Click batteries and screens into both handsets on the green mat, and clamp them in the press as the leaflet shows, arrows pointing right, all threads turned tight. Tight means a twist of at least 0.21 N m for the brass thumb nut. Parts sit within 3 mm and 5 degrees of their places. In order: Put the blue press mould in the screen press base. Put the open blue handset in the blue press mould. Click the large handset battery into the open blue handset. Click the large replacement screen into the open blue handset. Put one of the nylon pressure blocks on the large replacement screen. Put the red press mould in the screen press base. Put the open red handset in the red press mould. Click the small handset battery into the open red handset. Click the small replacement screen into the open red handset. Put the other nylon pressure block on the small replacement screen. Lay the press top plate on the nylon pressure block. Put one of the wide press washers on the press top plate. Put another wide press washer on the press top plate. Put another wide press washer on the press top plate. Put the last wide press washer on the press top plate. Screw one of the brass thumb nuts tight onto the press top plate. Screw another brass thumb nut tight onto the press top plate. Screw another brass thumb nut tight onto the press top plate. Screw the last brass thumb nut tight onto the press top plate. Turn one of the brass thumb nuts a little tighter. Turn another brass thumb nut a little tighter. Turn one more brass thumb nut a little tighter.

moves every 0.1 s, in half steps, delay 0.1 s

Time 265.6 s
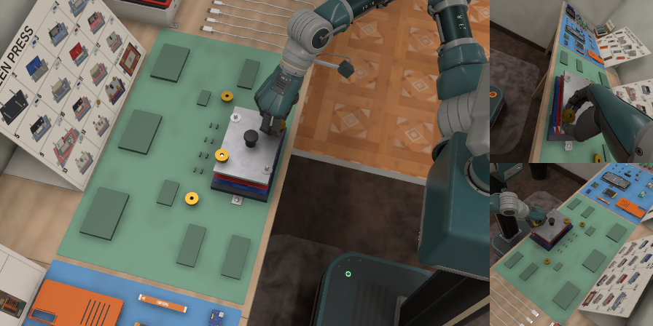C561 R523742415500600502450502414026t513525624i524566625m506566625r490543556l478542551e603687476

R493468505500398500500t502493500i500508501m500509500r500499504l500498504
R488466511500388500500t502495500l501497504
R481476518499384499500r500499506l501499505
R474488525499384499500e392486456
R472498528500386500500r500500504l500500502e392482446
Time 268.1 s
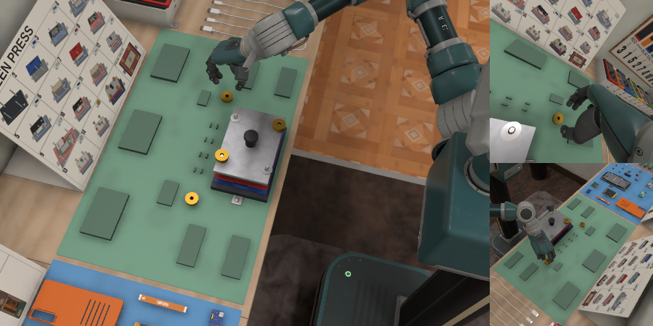C561 R494747447502600501405502532040t515519624i524574626m506574625r490540566l479539559e593687475

R500514500499446504500
R500506500500468503500
R501504499500474503500
R501506499499476501500
R501506499499476501500e500502500
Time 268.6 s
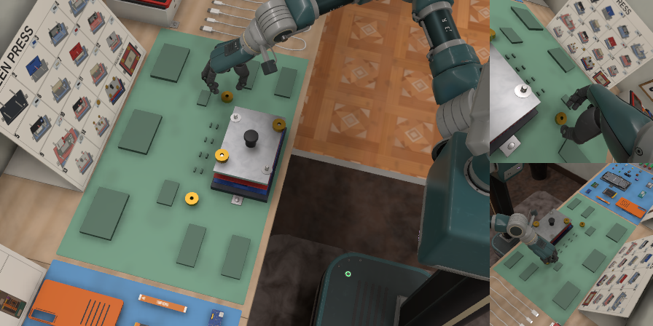C561 R494751447501600501400501491040t515519624i524574626m506574625r490540566l479539559e596691476

R500504494500478500500e496516502
R500502494500482500500e499550507
R503502497e503554508
Re504526504
R501496499501500501500
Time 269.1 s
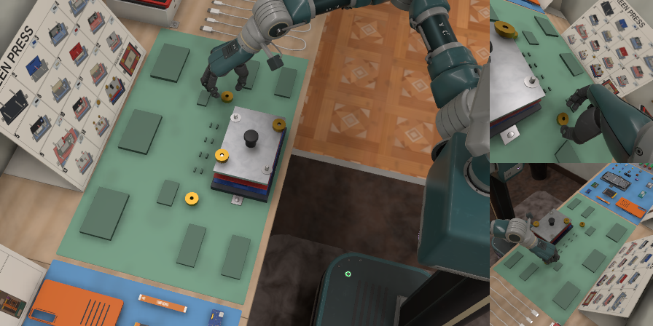C561 R494752447501600500403501477040t515519624i524574626m506574625r490540566l479539559e596699477

hold
hold
hold
R503500497500508500500t500501500i500498500
R503500497500516500500t501508499i499495499m500496499r500500499
